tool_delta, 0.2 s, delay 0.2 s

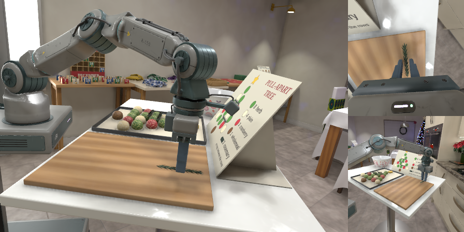R 42 241 452, 0 100 0, -13 0 -99, 18. Base. Camera 303, 3 28 96, 99 -10 0

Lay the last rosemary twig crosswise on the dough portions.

R452416486499500533499 B500500500
